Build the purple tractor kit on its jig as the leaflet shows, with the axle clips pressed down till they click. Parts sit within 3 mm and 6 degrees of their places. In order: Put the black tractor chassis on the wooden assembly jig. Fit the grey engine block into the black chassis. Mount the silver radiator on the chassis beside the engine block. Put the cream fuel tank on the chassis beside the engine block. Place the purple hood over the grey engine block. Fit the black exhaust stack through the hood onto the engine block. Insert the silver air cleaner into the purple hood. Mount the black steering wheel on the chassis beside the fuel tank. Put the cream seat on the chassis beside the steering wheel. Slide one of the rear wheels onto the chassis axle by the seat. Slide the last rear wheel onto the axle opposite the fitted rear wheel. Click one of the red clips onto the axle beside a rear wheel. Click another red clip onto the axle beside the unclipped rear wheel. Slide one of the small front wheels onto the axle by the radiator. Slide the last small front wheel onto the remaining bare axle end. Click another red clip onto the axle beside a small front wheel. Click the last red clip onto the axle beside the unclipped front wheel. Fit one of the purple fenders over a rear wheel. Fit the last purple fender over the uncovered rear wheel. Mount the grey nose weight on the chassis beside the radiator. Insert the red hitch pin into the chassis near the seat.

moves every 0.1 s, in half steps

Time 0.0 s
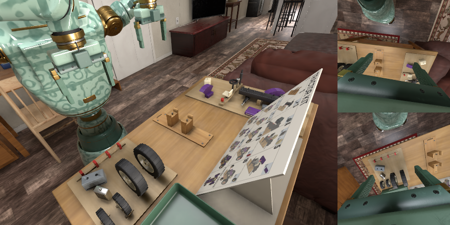C539 R439562352500600501574500568110e370501330 L479553433500600499574500567110e492505505

hold
B501504497
B504514490
L501500501 B508527481
R506500503 L506502503 B512540472
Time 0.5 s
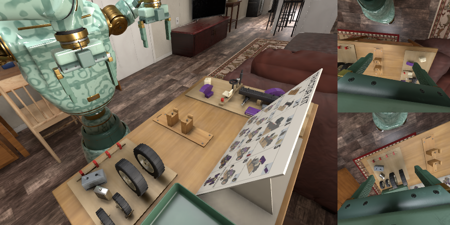C539 R443562353500600501577500564110e372501333 L485553432500600499577500564110e499505503

B515549465
B516553462
B517554461
B516552462
B514547467
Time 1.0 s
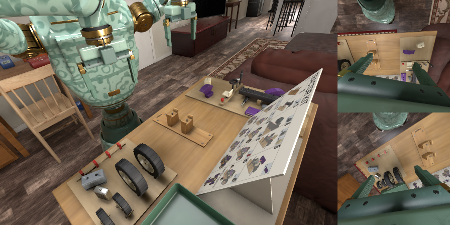C539 R455562355500600501584500554110e383501345 L508553428500600499584500554110e532505496

B511537474
B507524483
hold
hold
hold
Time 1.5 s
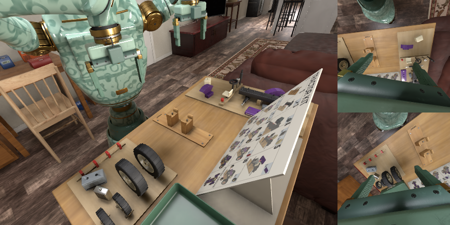C539 R460562355500600501587500549110e388501349 L517553426500600499587500549110e545505492

hold
hold
L516510496500516500497
L531520493500534500491e516540496
L550530489500548500500e520558495
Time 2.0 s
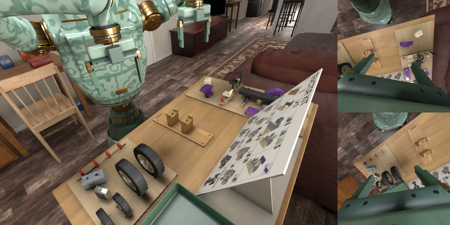C539 R460561356500600501587500549110e388501349 L520555425500600500593500538101e547509492

L563538485500558500493
L569542483500564500500
L570542481500568500494
L570542484499568499500
L571544483499568499494
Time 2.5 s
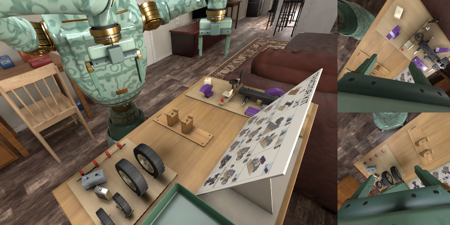C539 R460561356500600501587500549110e388501349 L540568420499600500596501472082e550520491

L571544483499568499500
L571542483499568499493
L571542483499568499500
L571542480499568499494
L571542480497568497500
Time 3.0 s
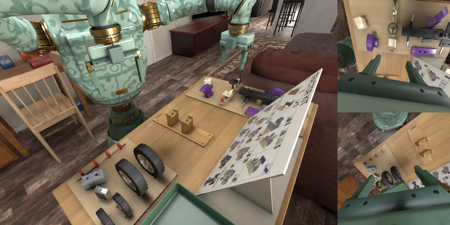C539 R460562356500600501587500549110e388501349 L560580415499600501560501420069e551526487

L570542481497568497494
L570542481499568499500e504514469
L571542480499568499493e503512465
L571542480499568499500e501514460
L571542480496568498494
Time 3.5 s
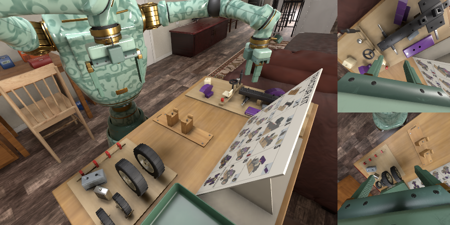C539 R460561355500600501587500549110e388501349 L580592409499600501500501400050e552530477

L573542481496568498500
L571540480497568497494
L569538480497566497500
L564536481499560499500
L551530485499548499500
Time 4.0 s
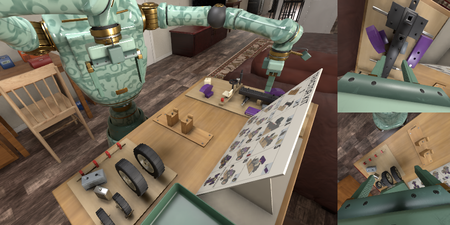C539 R460562356500600501587500549110e388501349 L598603405498600500444499417044e550539460

L534524487497534497500
L519512491499518496500
L507500496499506496497
hold
hold
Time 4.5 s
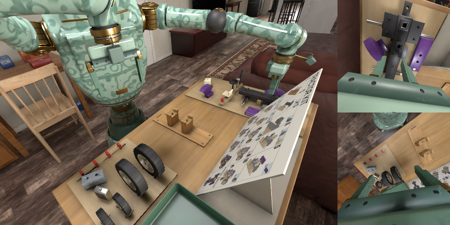C539 R460561356500600501587500549110e388501349 L601606404500600499434500425041e548541452

L499498499500500500500
hold
hold
hold
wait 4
L496512498
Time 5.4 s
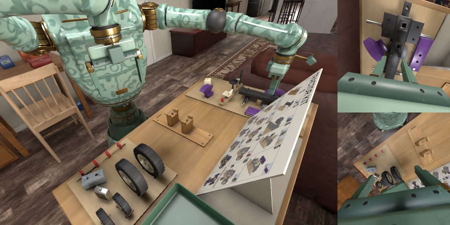C539 R460562356500600501587500549110e388501349 L601606403500600499434500425041e548541452

L493526498
L496534498
L497534500
L499526501
L500518503
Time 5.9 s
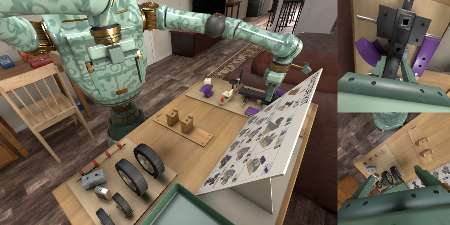C539 R460562355500600501587500549110e388501349 L600614403500600499434500425041e547546450

hold
L500502500
hold
L499500501500500500460
L499498501
